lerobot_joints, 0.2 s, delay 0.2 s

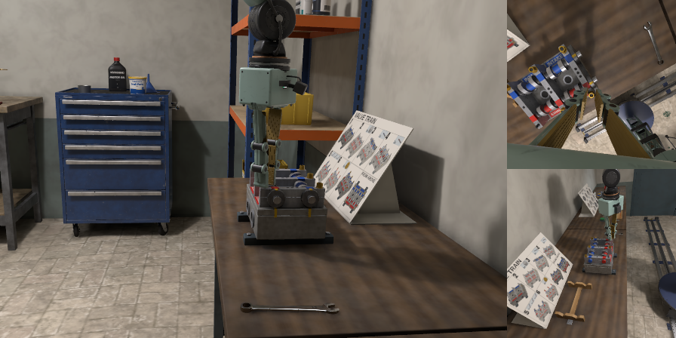R joints 82 43 113 0 24 48, 131 -704 169, 0 0 -100, -77 63 0, 20. Torso joints 224. Base. Camera -879 -543 427, 96 -13 -23, -12 -99 3
{"j1.pos": 81.7, "j2.pos": 42.9, "j3.pos": 112.7, "j4.pos": -0.3, "j5.pos": 24.3, "j6.pos": 47.8, "grip.pos": 11, "t1.pos": 224.3, "forward.pos": 0.0, "left.pos": 0.0, "turn_left.pos": 0.0}

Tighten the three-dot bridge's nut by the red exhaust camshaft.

{"j1.pos": 81.8, "j2.pos": 42.9, "j3.pos": 112.8, "j4.pos": -0.2, "j5.pos": 24.2, "j6.pos": 10.3, "grip.pos": 11, "t1.pos": 224.2, "forward.pos": 0.0, "left.pos": -0.1, "turn_left.pos": 0.0}
